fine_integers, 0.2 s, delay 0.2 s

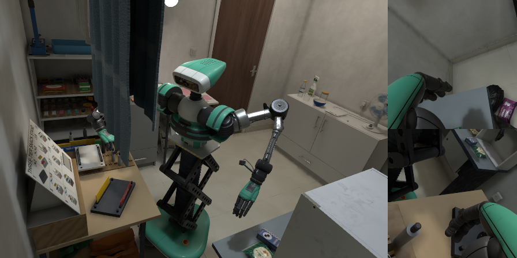R 369 -305 142, 2 4 -100, -28 96 4, 35, tips 15 22 124, 24 72 125, 6 72 125, -10 40 66, -21 39 59. L 171 482 151, -5 0 -100, -100 -1 5, 96, tips 15 12 123, 21 -106 124, 4 -106 125, -13 -107 122, -28 -104 102. Base. Camera 1067 786 1014, -71 -52 -47, -64 76 13
36915,-30512,14165,-4385,30873,638,3539,1485,2154,12417,2355,7219,12489,650,7167,12509,-979,4032,6626,-2095,3902,5941,17144,48193,15085,22108,-21822,-468,9600,1508,1203,12307,2108,-10567,12423,399,-10621,12530,-1253,-10688,12155,-2813,-10438,10222,0,0,0

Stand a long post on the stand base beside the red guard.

34025,-39770,16297,-2799,31212,307,3520,1549,2140,12412,2353,7225,12487,640,7093,12507,-990,4056,6571,-2063,3905,5957,17133,48191,15086,22108,-21823,-477,9600,1508,1202,12308,2109,-10567,12423,399,-10621,12530,-1253,-10690,12154,-2813,-10438,10222,4,3,0
